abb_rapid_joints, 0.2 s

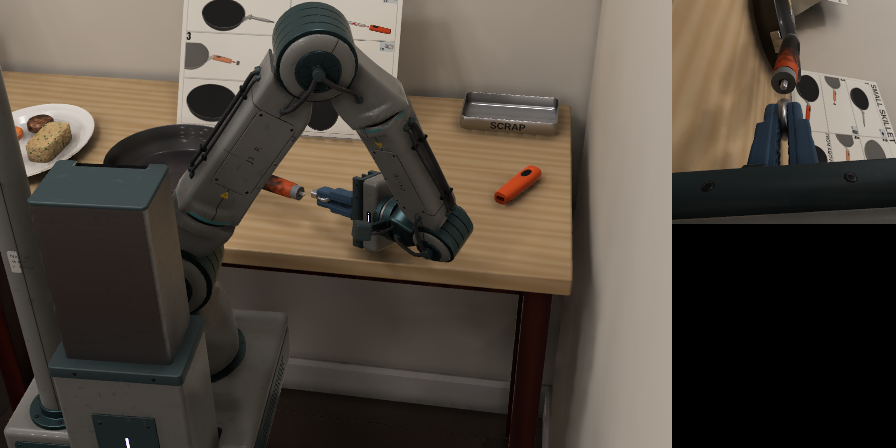R joints 88 27 13 130 45 96 -59, 270 -181 922, 54 84 -12, 20 1 98, 6. Torso joints 381. Base. Camera -997 -391 1723, 82 13 -55, 13 -99 -3
MoveAbsJ [87.8,27.1,13.3,129.9,45.2,95.5,-59.4], vmax, fine, tool0;
g_MoveTo 5.8;
Set_torso [381.2];
Set_base [0.0,0.0,0.0];

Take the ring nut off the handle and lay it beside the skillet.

MoveAbsJ [84.7,19.1,10.7,132.2,50.4,86.2,-47.1], vmax, fine, tool0;
g_MoveTo 0.0;
